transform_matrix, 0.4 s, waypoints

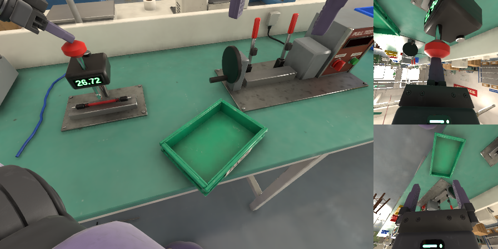R 322 59 363, 0 0 -100, 0 100 0, 68. L 330 474 243, 60 -22 -77, 34 94 0, 0. Camera 119 41 420, 55 31 -78, 50 -87 0
right matrix: -1.000 -0.001 -0.002 0.322 -0.001 1.000 -0.001 0.059 0.002 -0.001 -1.000 0.363; gripper: 0.068
left matrix: -0.721 0.342 0.603 0.330 0.261 0.940 -0.221 0.474 -0.642 -0.001 -0.766 0.243; gripper: 0.000

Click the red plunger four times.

right matrix: -1.000 -0.001 -0.002 0.323 -0.001 1.000 -0.001 0.059 0.002 -0.001 -1.000 0.363
left matrix: -0.721 0.342 0.603 0.330 0.262 0.940 -0.220 0.474 -0.642 -0.001 -0.767 0.263
